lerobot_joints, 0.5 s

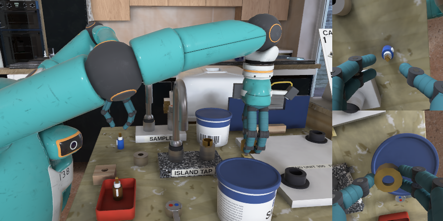R joints 119 38 -101 37 -59 98 -58, 600 -189 1155, -1 0 -100, -19 -98 0, 30, tips 0 -24 145, 12 23 146, -12 23 146. L joints 131 77 -101 135 -61 74 -120, 287 170 1082, 0 -1 -100, -96 28 0, 33, tips 0 26 145, 12 -24 147, -12 -24 146. Torso joints 485. Base. Camera 357 -698 1395, 10 95 -30, 99 -11 0
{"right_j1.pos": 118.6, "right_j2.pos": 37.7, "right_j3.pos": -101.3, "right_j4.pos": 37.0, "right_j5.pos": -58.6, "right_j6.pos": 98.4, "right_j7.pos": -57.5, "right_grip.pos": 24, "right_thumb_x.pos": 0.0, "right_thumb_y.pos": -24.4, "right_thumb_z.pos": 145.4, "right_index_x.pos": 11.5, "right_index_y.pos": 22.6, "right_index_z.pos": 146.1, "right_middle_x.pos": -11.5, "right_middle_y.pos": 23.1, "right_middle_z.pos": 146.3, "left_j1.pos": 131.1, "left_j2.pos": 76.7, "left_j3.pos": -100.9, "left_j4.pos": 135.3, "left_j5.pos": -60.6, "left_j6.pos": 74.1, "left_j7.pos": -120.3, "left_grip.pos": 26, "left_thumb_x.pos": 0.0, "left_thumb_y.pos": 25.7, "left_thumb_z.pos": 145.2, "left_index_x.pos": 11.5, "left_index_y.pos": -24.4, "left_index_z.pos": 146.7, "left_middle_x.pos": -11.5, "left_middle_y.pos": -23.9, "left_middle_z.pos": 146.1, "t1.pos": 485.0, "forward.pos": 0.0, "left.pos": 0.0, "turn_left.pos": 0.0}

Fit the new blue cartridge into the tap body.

{"right_j1.pos": 118.7, "right_j2.pos": 37.7, "right_j3.pos": -101.3, "right_j4.pos": 37.0, "right_j5.pos": -58.6, "right_j6.pos": 98.4, "right_j7.pos": -57.5, "right_grip.pos": 12, "right_thumb_x.pos": 0.0, "right_thumb_y.pos": -4.5, "right_thumb_z.pos": 138.4, "right_index_x.pos": 11.5, "right_index_y.pos": 5.6, "right_index_z.pos": 140.2, "right_middle_x.pos": -11.5, "right_middle_y.pos": 7.1, "right_middle_z.pos": 141.3, "left_j1.pos": 128.8, "left_j2.pos": 77.5, "left_j3.pos": -100.8, "left_j4.pos": 138.9, "left_j5.pos": -65.9, "left_j6.pos": 71.1, "left_j7.pos": -123.0, "left_grip.pos": 21, "left_thumb_x.pos": 0.0, "left_thumb_y.pos": 23.1, "left_thumb_z.pos": 145.2, "left_index_x.pos": 11.5, "left_index_y.pos": -22.2, "left_index_z.pos": 146.7, "left_middle_x.pos": -11.5, "left_middle_y.pos": -20.9, "left_middle_z.pos": 146.1, "t1.pos": 485.0, "forward.pos": 0.1, "left.pos": 0.0, "turn_left.pos": 0.0}
